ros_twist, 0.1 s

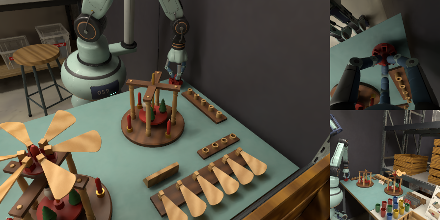R 217 307 858, 0 1 -100, 79 61 1, 13, tips 0 -16 144, 12 7 143, -12 7 143. Base. Camera 1016 -296 1432, -65 44 -62, 54 84 4

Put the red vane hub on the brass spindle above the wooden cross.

twist: {linear: {x: 0.000, y: 0.000, z: 0.000}, angular: {x: 0.00, y: 0.00, z: 0.00}}
gripper: {position: 0.000}
thumb: {thumb_x: 0.000, thumb_y: 0.019, thumb_z: 0.007}
index: {index_x: -0.009, index_y: -0.001, index_z: 0.007}
middle: {middle_x: 0.009, middle_y: -0.002, middle_z: 0.007}
cmd_vel: {linear: {x: 0.000, y: 0.000}, angular: {z: 0.00}}
